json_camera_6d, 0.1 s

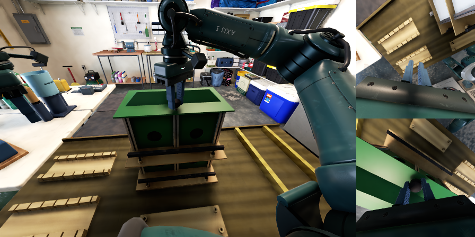R -7 -50 376, 0 81 58, -64 45 -63, 29. L -394 -6 322, 1 81 58, 79 35 -50, 14. Base. Head -18 35. Camera 562, 0 -81 -58
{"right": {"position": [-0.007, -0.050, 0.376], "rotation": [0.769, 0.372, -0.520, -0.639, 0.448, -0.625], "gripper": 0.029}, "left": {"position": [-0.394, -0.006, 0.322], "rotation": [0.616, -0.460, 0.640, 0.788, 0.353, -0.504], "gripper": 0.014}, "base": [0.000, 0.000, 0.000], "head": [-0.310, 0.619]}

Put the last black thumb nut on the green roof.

{"right": {"position": [-0.006, -0.045, 0.379], "rotation": [0.769, 0.368, -0.522, -0.639, 0.449, -0.625], "gripper": 0.000}, "left": {"position": [-0.393, -0.006, 0.322], "rotation": [0.616, -0.459, 0.640, 0.788, 0.353, -0.504], "gripper": 0.014}, "base": [0.000, 0.000, 0.000], "head": [-0.308, 0.618]}
